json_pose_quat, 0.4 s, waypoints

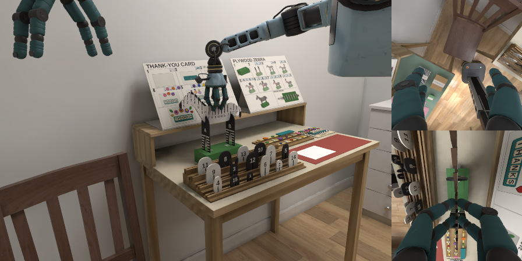R 534 -363 226, -2 2 -100, 87 -49 -3, 0, tips 19 -8 131, 19 8 130, -19 8 130, -19 -8 130. L 497 319 447, 0 0 -100, 0 -100 0, 112, tips 19 66 131, 19 -66 131, -19 -66 131, -19 66 131. Base. Camera 107 634 427, 45 -85 -26, -89 -45 -4
{"right": {"position": [0.534, -0.363, 0.226], "rotation": [0.014, -0.864, -0.503, 0.002], "gripper": 0.000, "thumb": [0.019, -0.008, 0.131], "index": [0.019, 0.008, 0.130], "middle": [-0.019, 0.008, 0.130], "ring": [-0.019, -0.008, 0.130]}, "left": {"position": [0.497, 0.319, 0.447], "rotation": [0.000, 1.000, 0.000, -0.001], "gripper": 0.112, "thumb": [0.019, 0.066, 0.131], "index": [0.019, -0.066, 0.131], "middle": [-0.019, -0.066, 0.131], "ring": [-0.019, 0.066, 0.131]}, "base": [0.000, 0.000, 0.000]}

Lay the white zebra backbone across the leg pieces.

{"right": {"position": [0.534, -0.364, 0.214], "thumb": [0.019, -0.003, 0.129], "index": [0.019, 0.002, 0.128], "middle": [-0.019, 0.001, 0.127], "ring": [-0.019, -0.002, 0.128]}, "left": {"rotation": [0.001, 1.000, 0.000, -0.002]}}
